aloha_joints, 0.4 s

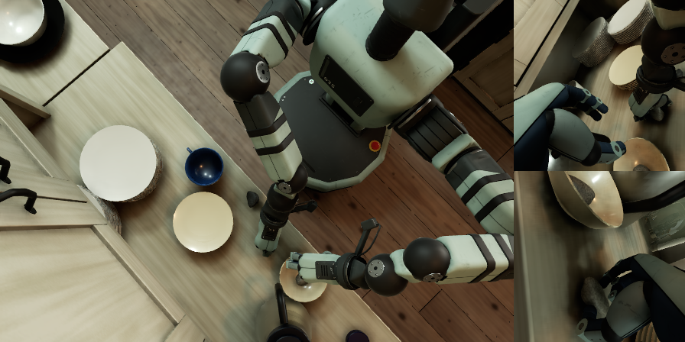R joints 123 -14 57 90 43 7 -20, 490 134 2, 9 -11 -99, 82 58 1, 16, tips 14 19 90, 14 59 92, 5 37 57, -8 34 51. L joints 154 61 56 115 55 -25 -63, 453 218 196, 3 -8 -100, -77 63 -7, 40, tips 13 -13 104, 20 -65 106, 5 -65 105, -8 -34 55. Torso joints 578. Camera 475 94 1048, -8 -10 -99, -73 68 -1
[2.679, 1.062, 0.976, 2.006, 0.967, -0.444, -1.105, 0.49, 0.013, -0.013, 0.104, 0.020, -0.065, 0.106, 0.005, -0.065, 0.105, -0.008, -0.034, 0.055, 2.145, -0.241, 1.000, 1.576, 0.759, 0.115, -0.355, 0.20, 0.014, 0.019, 0.090, 0.014, 0.059, 0.092, 0.005, 0.037, 0.057, -0.008, 0.034, 0.051, 0.578]

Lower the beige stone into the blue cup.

[2.680, 1.062, 0.976, 2.006, 0.967, -0.444, -1.104, 0.50, 0.012, -0.013, 0.105, 0.020, -0.065, 0.106, 0.005, -0.066, 0.105, -0.009, -0.034, 0.055, 2.150, -0.240, 1.003, 1.575, 0.761, 0.109, -0.356, 0.01, 0.014, 0.022, 0.089, 0.014, 0.053, 0.090, 0.005, 0.038, 0.054, -0.008, 0.035, 0.049, 0.578]
